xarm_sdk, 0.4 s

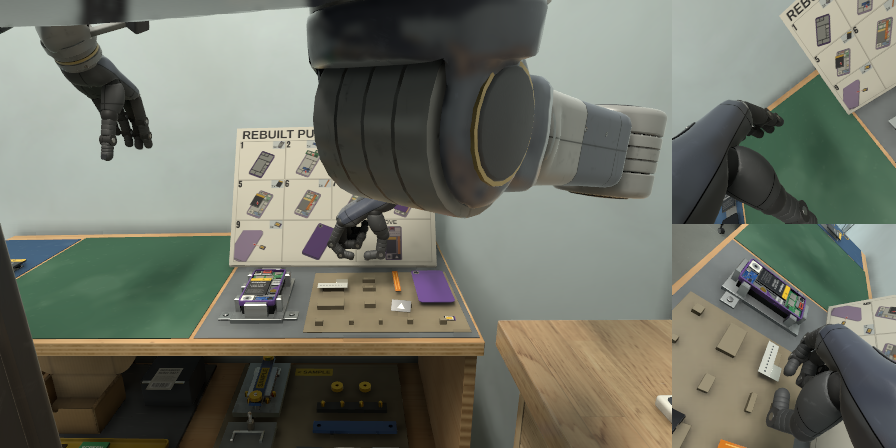R 541 -168 51, 0 0 -100, 8 100 0, 6, tips 18 32 105, 18 63 106, 6 44 73, -10 40 66, -21 39 59. L 489 190 271, 0 0 -100, -100 0 0, 96, tips 15 12 123, 21 -106 124, 4 -106 125, -13 -107 122, -28 -104 102. Base. Camera -192 -174 362, 95 6 -31, 5 -100 -3
right.set_servo_cartesian([541.3, -167.8, 51.5, 179.9, -0.1, 175.5])
right.set_gripper_position(56)
right.move_thumb(17.6, 31.9, 105.3)
right.move_index(18.0, 62.5, 106.2)
right.move_middle(6.3, 43.8, 73.5)
right.move_ring(-9.8, 40.2, 65.7)
right.move_little(-21.0, 39.0, 58.7)
left.set_servo_cartesian([489.5, 189.7, 270.9, 179.9, 0.0, -90.0])
left.set_gripper_position(850)
left.move_thumb(15.1, 12.0, 123.1)
left.move_index(21.1, -105.7, 124.2)
left.move_middle(4.0, -106.2, 125.3)
left.move_ring(-12.5, -106.9, 121.6)
left.move_little(-28.1, -104.4, 102.2)
base.move(0.0, 0.0, 0.0)

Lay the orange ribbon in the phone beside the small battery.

right.set_servo_cartesian([555.1, -229.1, 32.3, 180.2, 0.0, 175.5])
right.set_gripper_position(0)
right.move_thumb(18.5, 39.5, 102.0)
right.move_index(19.9, 52.6, 102.9)
right.move_middle(6.3, 43.9, 72.5)
right.move_ring(-9.8, 40.2, 64.7)
right.move_little(-20.8, 39.2, 58.3)
left.set_servo_cartesian([489.6, 189.5, 270.8, 179.9, 0.1, -90.0])
base.move(0.0, -0.1, 0.0)
